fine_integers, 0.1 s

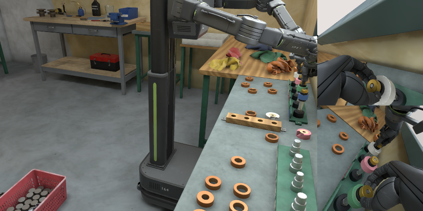R 611 -55 140, 0 -1 -100, 15 99 -1, 19, tips 12 24 104, 20 55 105, 5 56 105, -8 34 54, -18 33 49. L 610 145 138, 0 0 -100, -56 -83 0, 19, tips 13 -24 104, 20 -56 106, 5 -56 105, -9 -34 54, -18 -33 49. Base. Camera 442 -1351 563, -35 83 -43, 92 39 0
61124,-5458,14000,2431,31307,-155,1883,1202,2421,10400,1979,5542,10544,523,5586,10455,-805,3388,5353,-1814,3300,4866,61043,14515,13781,30040,-9165,-37,1935,1314,-2360,10386,2011,-5552,10555,542,-5558,10451,-852,-3391,5375,-1776,-3286,4900,0,0,0

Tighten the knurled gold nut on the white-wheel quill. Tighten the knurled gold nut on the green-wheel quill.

61029,-5416,14106,9862,29791,-52,383,1417,3874,9917,1862,4728,10313,532,5064,10219,-808,3386,5222,-1758,3297,4758,60970,14457,13904,26622,-16543,20,435,1365,-3538,10041,1904,-4758,10260,541,-5115,10257,-854,-3392,5208,-1679,-3285,4705,10,2,-1
